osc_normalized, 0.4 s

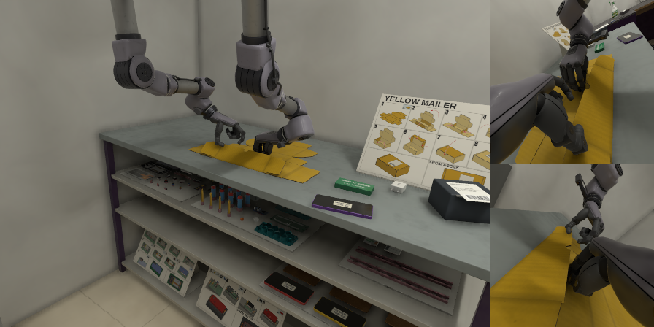R 406 -28 14, 10 36 -93, 3 93 37, 0, tips 14 47 120, 21 54 127, 5 51 125, -11 51 122, -29 52 110. L 382 83 47, -3 -27 -96, -56 80 -21, 33, tips 18 -13 111, 24 -79 113, 5 -43 74, -11 -40 66, -27 -38 59. Base. Camera -562 -643 406, 77 54 -34, 58 -81 3

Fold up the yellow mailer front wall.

[0.000, 0.000, 0.000, 0.000, 0.000, 0.000, 1.00, 0.026, 0.103, -0.075, -0.007, -0.065, -0.044, 0.000, -0.033, -0.025, 0.000, 0.000, 0.000, 0.000, 0.000, 0.000, -0.260, 0.200, 0.117, -0.122, -0.096, 0.154, 0.34, -0.005, 0.006, 0.004, 0.000, 0.000, 0.000, 0.000, 0.000, 0.000, 0.000, 0.000, 0.000, 0.000, 0.000, 0.000, 0.000, 0.000, 0.000]
